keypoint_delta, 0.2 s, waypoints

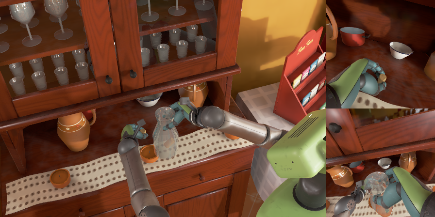R -26 1026 966, -73 69 1, 3 1 100, 46, tips 15 15 125, 21 74 126, 3 78 126, -13 75 121, -27 69 110. L -128 1219 1083, 53 68 51, 70 0 -72, 17, tips 15 -32 124, 24 -63 125, 6 -65 125, -10 -40 61, -21 -40 56. Camera 1249, -3 71 71, 100 4 0

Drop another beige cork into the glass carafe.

R500499500501500514500500485t503546483i499474493m500481495r501496499l500500500 L500500500490500510511500489t501489497i499506498m500505498r500500498l500500498
